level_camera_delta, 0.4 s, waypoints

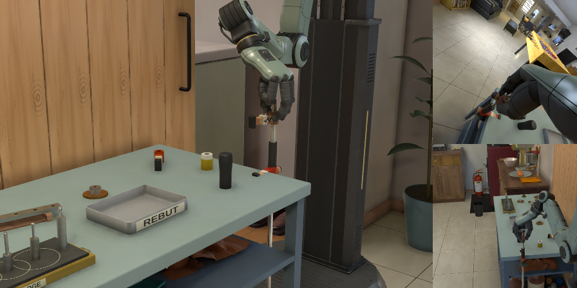R 144 336 1453, 0 100 0, 66 0 -75, 16, tips 21 37 149, 31 72 150, 8 72 150, -14 50 71. Camera 482, 0 28 96, 100 -1 0

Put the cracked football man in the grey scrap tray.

R500427499500527500484t501527491i498488495m499487494r500501496
